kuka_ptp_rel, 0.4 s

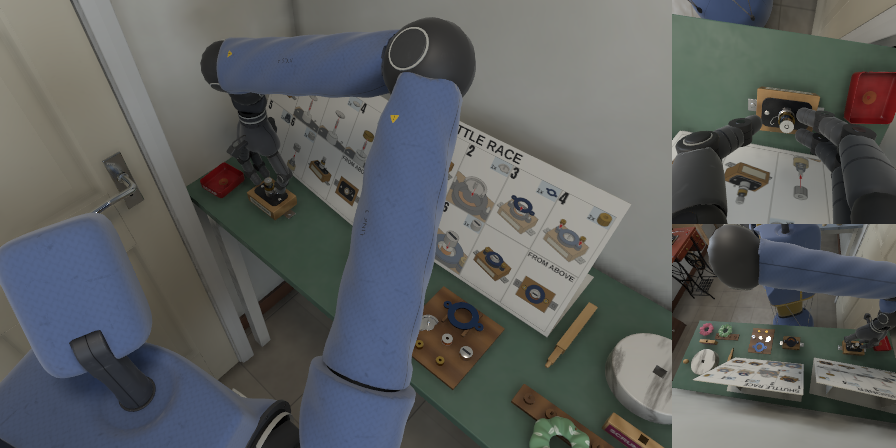R joints 128 -1 -110 97 -65 35 115, 655 217 85, 1 0 -100, 27 96 0, 45, tips 0 -41 177, 15 26 178, -15 27 178. Torso joints 456. Base. Camera -47 -351 930, 57 32 -76, 42 -90 -6

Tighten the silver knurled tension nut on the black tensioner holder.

PTP_REL {A1 1.36, A2 -0.29, A3 -1.86, A4 0.25, A5 2.66, A6 1.12, A7 -12.77}
GRIP(27.6)
SET_thumb({thumb_x 0.0, thumb_y 5.5, thumb_z -0.9})
SET_index({index_x 0.0, index_y -1.2, index_z -1.0})
SET_middle({middle_x 0.0, middle_y -0.7, middle_z -1.0})
